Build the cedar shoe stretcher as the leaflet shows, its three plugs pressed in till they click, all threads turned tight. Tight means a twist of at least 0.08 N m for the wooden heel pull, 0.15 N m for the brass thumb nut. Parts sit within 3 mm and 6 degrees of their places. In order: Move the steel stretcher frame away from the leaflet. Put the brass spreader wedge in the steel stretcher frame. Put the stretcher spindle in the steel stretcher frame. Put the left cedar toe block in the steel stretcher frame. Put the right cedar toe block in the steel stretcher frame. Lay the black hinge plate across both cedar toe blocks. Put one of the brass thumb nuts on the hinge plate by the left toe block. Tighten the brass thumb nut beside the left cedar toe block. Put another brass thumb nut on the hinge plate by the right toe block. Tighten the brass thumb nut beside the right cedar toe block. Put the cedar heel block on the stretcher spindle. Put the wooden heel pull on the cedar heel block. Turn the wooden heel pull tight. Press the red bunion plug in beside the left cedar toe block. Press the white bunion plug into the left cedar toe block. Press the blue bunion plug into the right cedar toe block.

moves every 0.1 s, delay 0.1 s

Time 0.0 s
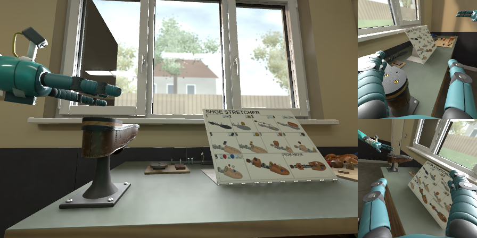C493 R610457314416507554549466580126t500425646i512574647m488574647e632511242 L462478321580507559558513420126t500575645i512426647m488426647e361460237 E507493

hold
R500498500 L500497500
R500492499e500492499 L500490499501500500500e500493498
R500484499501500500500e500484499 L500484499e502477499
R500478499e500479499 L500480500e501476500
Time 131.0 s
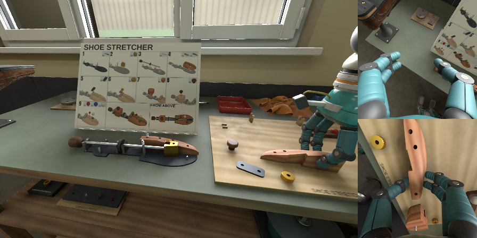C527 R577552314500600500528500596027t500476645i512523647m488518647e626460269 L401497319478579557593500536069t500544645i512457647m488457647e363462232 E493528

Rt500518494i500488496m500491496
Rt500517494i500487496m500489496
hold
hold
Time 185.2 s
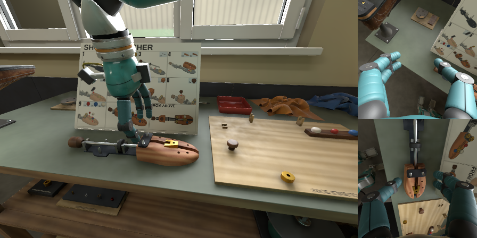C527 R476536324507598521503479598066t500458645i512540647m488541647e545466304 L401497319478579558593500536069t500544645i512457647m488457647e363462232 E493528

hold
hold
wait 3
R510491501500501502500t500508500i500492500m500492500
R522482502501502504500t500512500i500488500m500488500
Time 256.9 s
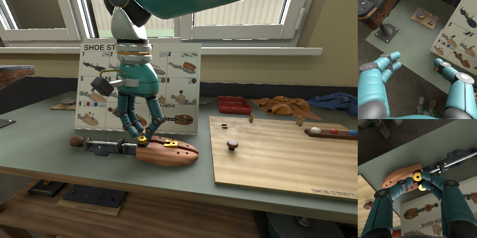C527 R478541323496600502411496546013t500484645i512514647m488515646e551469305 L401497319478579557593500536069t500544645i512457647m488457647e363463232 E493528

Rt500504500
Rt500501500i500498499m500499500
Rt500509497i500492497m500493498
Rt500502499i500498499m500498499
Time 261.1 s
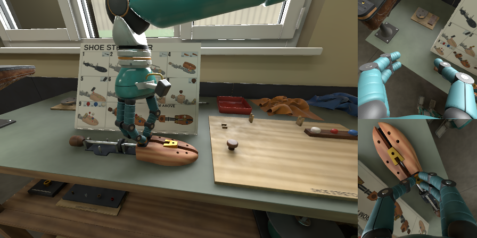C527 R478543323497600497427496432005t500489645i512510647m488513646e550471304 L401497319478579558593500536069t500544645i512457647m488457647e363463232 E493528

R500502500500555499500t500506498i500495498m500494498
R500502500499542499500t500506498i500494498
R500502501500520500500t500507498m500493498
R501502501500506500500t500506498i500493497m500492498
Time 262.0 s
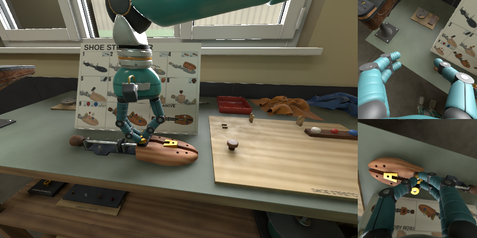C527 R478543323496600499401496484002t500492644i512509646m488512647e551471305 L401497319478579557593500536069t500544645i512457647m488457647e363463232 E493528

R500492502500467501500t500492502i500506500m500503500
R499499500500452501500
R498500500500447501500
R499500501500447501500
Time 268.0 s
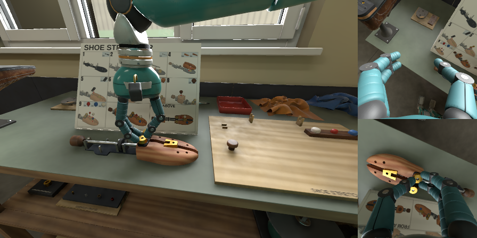C527 R477543323495600500402495483007t500488645i512514648m488510646e551474304 L401497319478579558593500536069t500544645i512457647m488457647e363463232 E493528

Rm500506503
Ri500498499
R501502501t500495500i500504499m500512502
R501496501m500513502
R500494501499488500500i500504500m500513502
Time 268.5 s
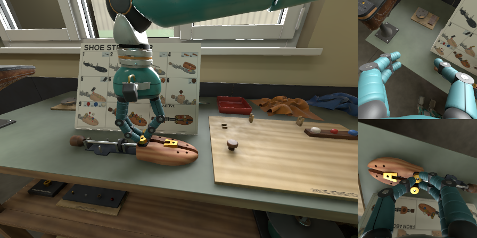C527 R478542323496600500401496485010t500486646i512513646m488513647e552473304 L401497319478579557593500536069t500544645i512457647m488457647e363463232 E493528

R500495501500467500500m500503500
R500498501500453500500m500496499
R499500501500447501500m500494499
R498501501500446501500
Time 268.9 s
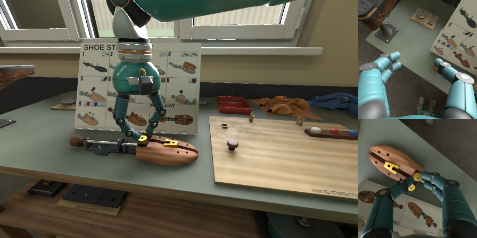C527 R478541323497600497422496438017t500483646i512515647m488519647e550472304 L401497319478579558593500536069t500544645i512457647m488457647e363462232 E493528

R499501501500446501500
R499500500500447501500t500505500i500495500m500494500
R499500500500447500500t500508497i500494498m500494498
R499501500500446500500t500503500i500497500m500496500
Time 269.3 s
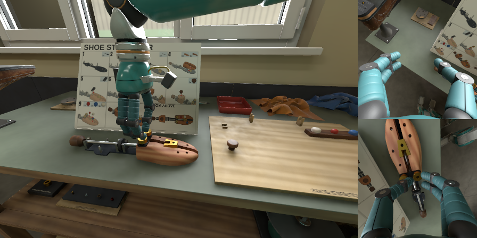C527 R477541324499600496492496400011t500485645i512513647m488514647e547472304 L401497319478579558593500536069t500544645i512457647m488457647e363462232 E493528

R498501499500447501500t500507497i500495498m500494497
R499501499500447501500t500514493i500488495m500487495
R499500499500447501500t500502500i500498500m500498500
R499500499500447501500t500504499i500496499m500496499
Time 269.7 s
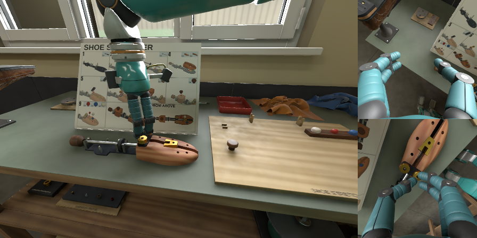C527 R477541323503600497566496425000t500496641i512505644m488505644e545472304 L401497319478579558593500536069t500544645i512457647m488457647e363463232 E493528

R499500499500446501500t500493504i500505503m500506503
R500500499500447501500t500494503
R500500499500447501500
R501501499500447501500
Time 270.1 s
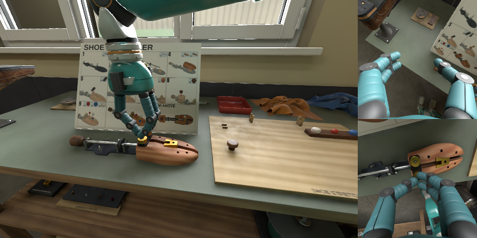C527 R476541323504600500600496496002t500490645i512509646m488509646e545471304 L401497319478579558593500536069t500544645i512457647m488457647e363463232 E493528

R501501498500447501500i500501500
R501500499500446501500
R500500499500446500500
R501501499500447500500
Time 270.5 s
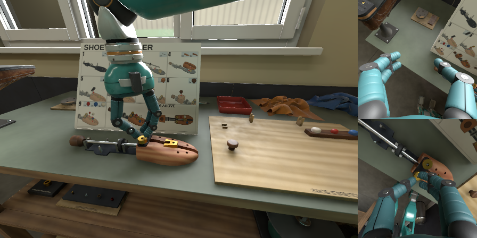C527 R477541323503600503572496570004t500489645i512510646m488511647e547470304 L401497319478579558593500536069t500544645i512457647m488457647e363463232 E493528

R501501499500447501500
R502500500500447501500
R502500500500447501500
R501500500499446501500
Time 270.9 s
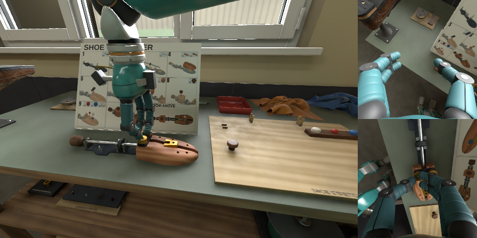C527 R477541322500600505500495600004t500489645i512510646m488511647e549470304 L401497319478579558593500536069t500544645i512457647m488457647e363463232 E493528

R501500501499447501500
R501500501500447501500
R501500501500447501500
R500503501500458500500
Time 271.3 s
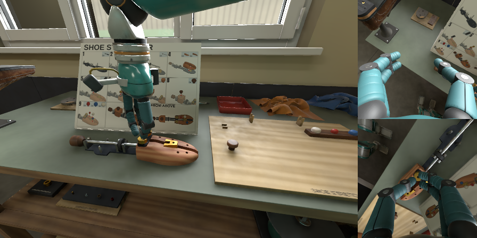C527 R478541322497600503435496576004t500489645i512510646m488511647e551470305 L401497319478579558593500536069t500544645i512457647m488457647e363463232 E493528

R500510500500480500500
R500511499500507500500
R500506499500533499500
R501506499500549499500
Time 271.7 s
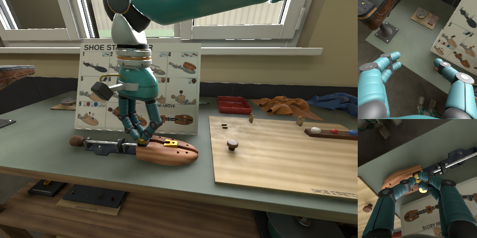C527 R477543323496600503418495557003t500489645i512509646m488510646e551471304 L401497319478579558593500536069t500544645i512457647m488457647e363463232 E493528

R501506499500554499500i500502501
R500506499499555499500
R500506499499555499500
R500506498499554499500i500503502
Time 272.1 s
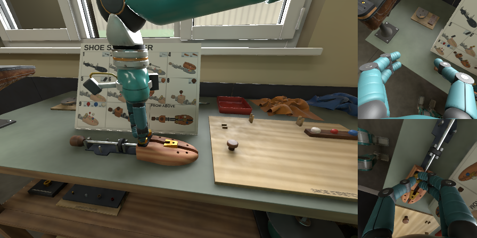C527 R477543323498600505474495596003t500489645i512509646m488510646e550471304 L401497319478579557593500536069t500544645i512457647m488457647e363463232 E493528

R500505498499554499500m500502502
R500506499499555499500i500504502
R500506499499555499500
R500506499499555499500
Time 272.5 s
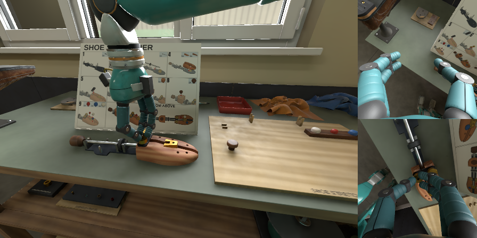C527 R476543323502600504560495580004t500489645i512509646m488510646e546472304 L401497319478579557593500536069t500544645i512457647m488457647e363463232 E493528

R500506500499554499500
R500506500499555499500
R501506499499555499500
R501506499499555499500
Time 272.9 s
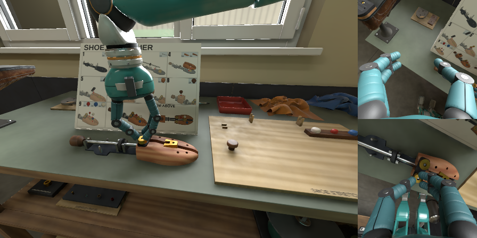C527 R476543323504600501599496512005t500489645i512510646m488511647e545473303 L401497319478579557593500536069t500544645i512457647m488457647e363463232 E493528

R501506499500555499500i500504502
R500506499500554500500
R500506500500554500500
R501506500499554499500m500502502
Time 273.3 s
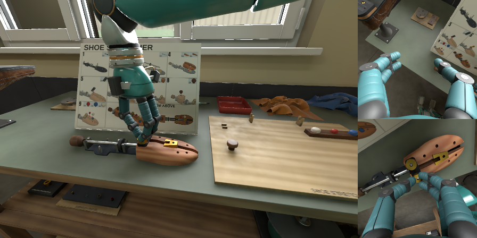C527 R477543324503600498577496437004t500489645i512510646m488510646e545475303 L401497319478579558593500536069t500544645i512457647m488457647e363463232 E493528

R501506499500554499500
R501505499500555499500
R501505499500555500500
R501506499500555500500m500503502
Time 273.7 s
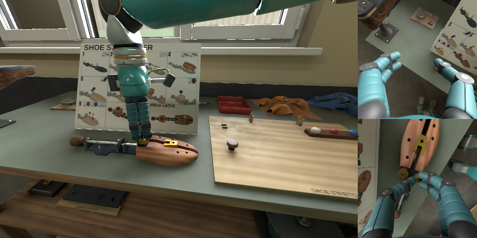C527 R477543324501600496518496402004t500489645i512510647m488509647e547475304 L401497319478579558593500536069t500544645i512457647m488457647e363463232 E493528

R501505499500555499500
R501505499500554498500m500504502
R501505499500554499500i500505502
R501505500500555499500i500501500m500505502
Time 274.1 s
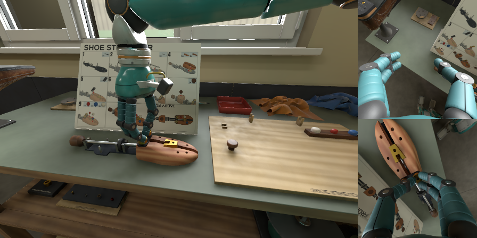C527 R477543323497600497434496425005t500489645i512513648m488509646e550477304 L401497319478579558593500536069t500544645i512457647m488457647e363463232 E493528

R501505500500555499500i500498499e504501500
R501505500500544499500
R501505500500522499500i500498499m500506502
Ri500498499
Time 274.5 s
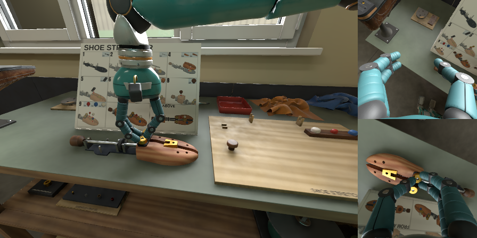C527 R477543323495600500402495483005t500489645i512512647m488509646e552477304 L401497319478579558593500536069t500544645i512457647m488457647e363463232 E493528

hold
Rm500506503
R501501501t500493500i500505500m500512503
R501496501t500492500i500505500m500513503
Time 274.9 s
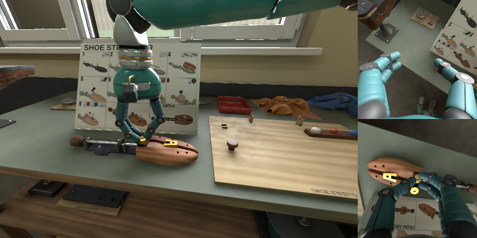C527 R478543323496600500401496485006t500488645i512511646m488511646e552477304 L401497319478579558593500536069t500544645i512457647m488457647e363463232 E493528

R500494501499488500500t500495500m500514502
R500495501500467500500t500499500m500502499
R500498501500452500500m500496498
R499500501500447501500t500501500m500494499
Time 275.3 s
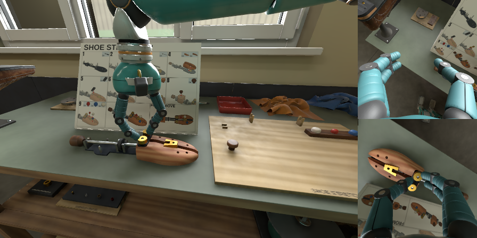C527 R478541323497600498417496445018t500483645i512515647m488520647e551475304 L401497319478579558593500536069t500544645i512457647m488457647e363462232 E493528

R499501501500447501500
R499501500500447501500
R498500500500446500500t500505500i500495500m500494500
R499500500500446500500
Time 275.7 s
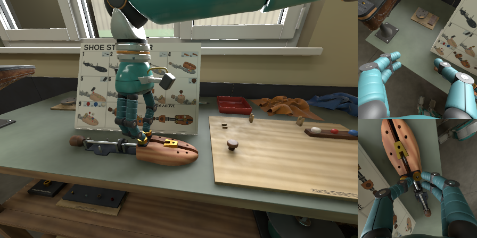C527 R477541324499600496482496402014t500484645i512515647m488515647e548474304 L401497319478579558593500536069t500544645i512457647m488457647e363463232 E493528

R499501500500447501500t500501500i500499500m500498499
R499501500500447501500t500506498i500495498m500494498
R498500499500447501500t500501500i500499500m500499500
R499500499500446501500t500505498i500496499m500495499
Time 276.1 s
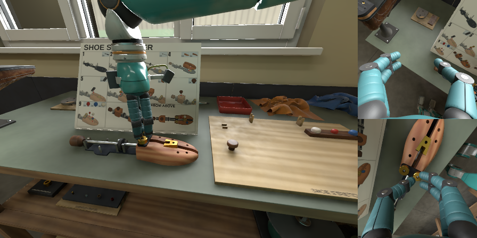C527 R477541323502600497558496419003t500489644i512510646m488510646e546473303 L401497319478579558593500536069t500544645i512457647m488457647e363463232 E493528

R499501499500446501500t500508497i500493498m500493498
R499501498500446501500t500499501i500500501m500501501
R500500498500447500500m500503501
R500500499500447500500
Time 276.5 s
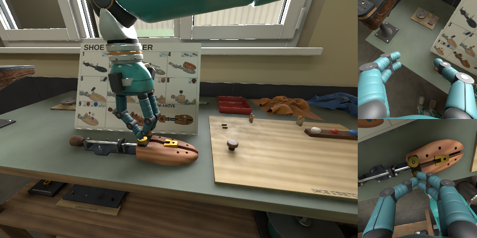C527 R476541323504600500599496486000t500491645i512508646m488508646e545472303 L401497319478579558593500536069t500544645i512457647m488457647e363463232 E493528

R500500499500447501500
R501500499500447501500i500501500
R501500499500447501500
R501500499500446501500
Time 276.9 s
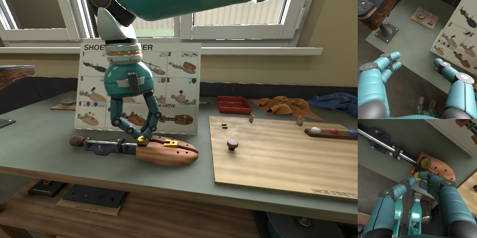C527 R477541322503600503578496562004t500489645i512510647m488510647e546471304 L401497319478579558593500536069t500544645i512457647m488457647e363463232 E493528

R501500499500447501500
R501500499500447500500
R502501500500446500500
R501501501499446501500
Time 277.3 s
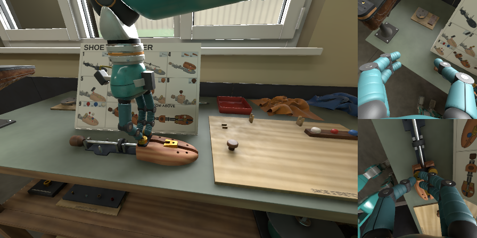C527 R477541322501600505510495599004t500489645i512510647m488510647e549470304 L401497319478579558593500536069t500544645i512457647m488457647e363463232 E493528

R501501500499447501500
R501500500500447501500
R502500501500447501500
R502500501500446500500
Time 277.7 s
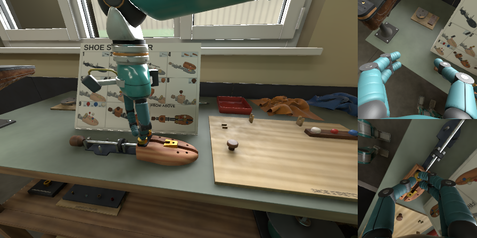C527 R478541322497600503435495576004t500489645i512510647m488510647e551470304 L401497319478579558593500536069t500544645i512457647m488457647e363463232 E493528

R501503501500458500500
R500509500500480500500
R499511500500507500500
R499506499500533500500
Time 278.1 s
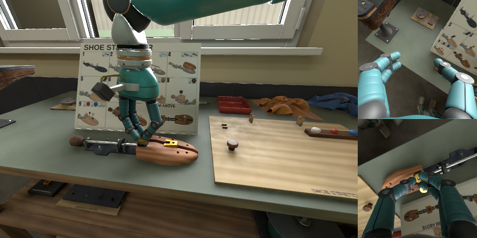C527 R477543323496600503415495552003t500489645i512508646m488509646e551471304 L401497319478579558593500536069t500544645i512457647m488457647e363463232 E493528

R500506499499549499500
R500506499499554499500i500503501m500502501
R500505499500555499500i500504502m500502502
R500505498500554499500i500505502
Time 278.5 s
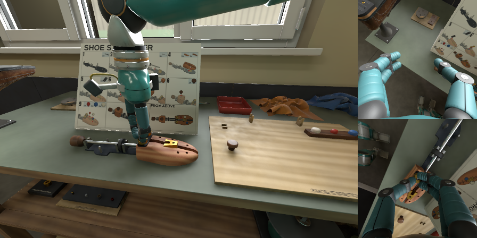C527 R477543323498600505474495596003t500489645i512508645m488509645e550472304 L401497319478579557593500536069t500544645i512457647m488457647e363463232 E493528

R500505499499554499500i500505502
R500506499499555499500i500505502m500502502
R500506499499554499500i500505502
R500506500499554499500i500505502m500503502
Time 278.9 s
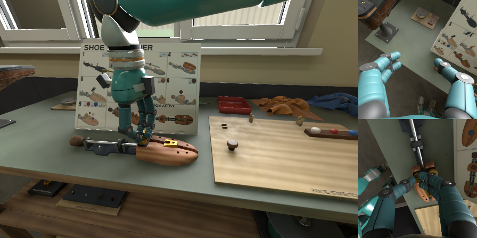C527 R477543323502600504551495586004t500489645i512509646m488510646e547473304 L401497319478579557593500536069t500544645i512457647m488457647e363463232 E493528

R500506500499554499500i500506502
R500506500499554499500
R500506500500555499500
R501506500500554499500
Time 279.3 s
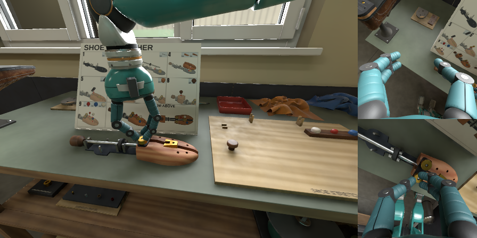C527 R476543323504600501597495523004t500489645i512510646m488511646e545474303 L401497319478579557593500536069t500544645i512457647m488457647e363463232 E493528

R501506500500555500500i500506503m500502502
R501505500499555500500
R501505499499554499500
R500505499500554499500i500499499
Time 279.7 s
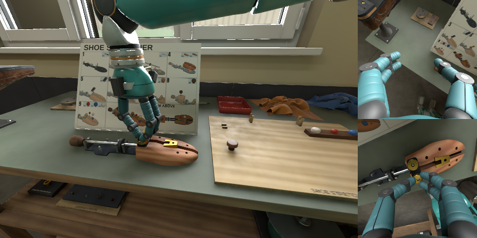C527 R477543324504600498584495445007t500489645i512515649m488511646e545475303 L401497319478579557593500536069t500544645i512457647m488457647e363463232 E493528

R499505498500555499500i500496498m500502502
R499506498500555500500
R499506499500542500500
R498506500500521500500
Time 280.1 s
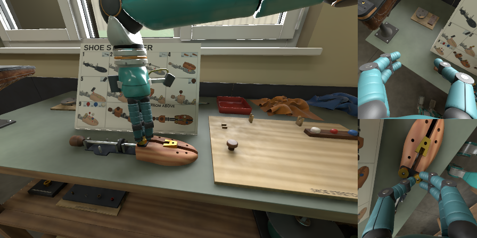C527 R478543319501600496525496403006t500488646i512511647m488511647e548476298 L402497314478579558593500536069t500544645i512457647m488457647e364463226 E493528

R498506500
hold
Rm500501502
R498502500t500495500i500504500m500507502
R499497500m500508502
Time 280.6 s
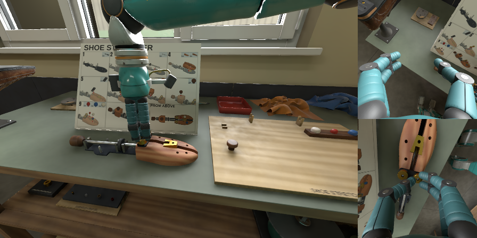C527 R477543324501600495521495402007t500488646i512512647m488511647e547476303 L401497319478579557593500536069t500544645i512457647m488457647e363463232 E493528

R499494499502501500500t500492500i500507500m500512502
R500494499504501501500t500491500i500509500m500509499
R500497500504491501500m500505498
R500500500502473501500
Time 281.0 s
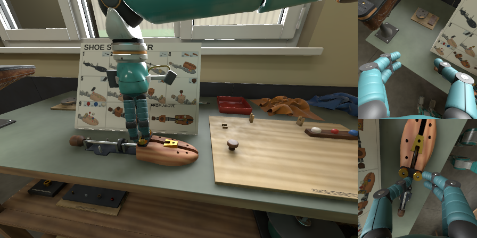C527 R477541323500600500525500403026t500478646i512520647m488522647e548475304 L401497319478579558593500536069t500544645i512457647m488457647e363462232 E493528

R499500500500460501500
R499501499500457501500
R499501499500456501500
R500500499500456500500
